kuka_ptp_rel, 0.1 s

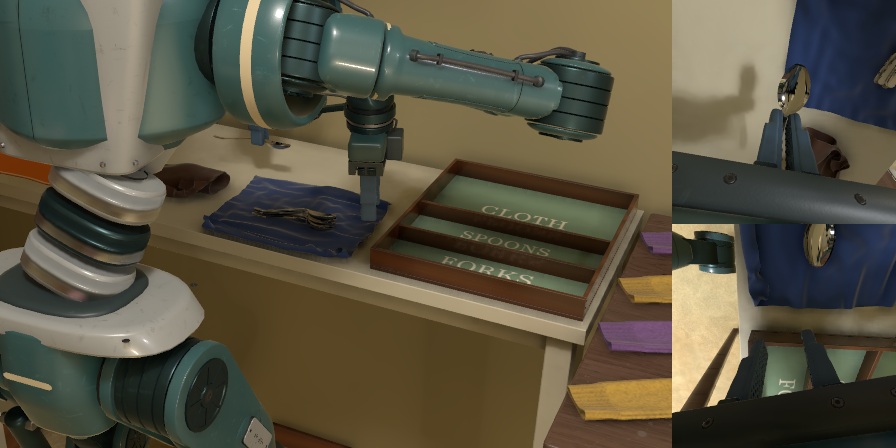R joints 64 62 -85 133 65 -85 -33, 320 -220 80, 5 -1 -100, 97 25 5, 36. L joints 82 17 -98 86 79 -78 -19, 481 31 80, 6 0 -100, -100 0 -6, 5. Torso joints 376. Base. Camera -886 -650 719, 82 33 -46, 38 -93 1

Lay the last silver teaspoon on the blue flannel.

L: PTP_REL {A1 -0.28, A2 -1.46, A3 -0.16, A4 1.78, A5 -0.99, A6 -0.24, A7 2.61}
L: GRIP(5.1)
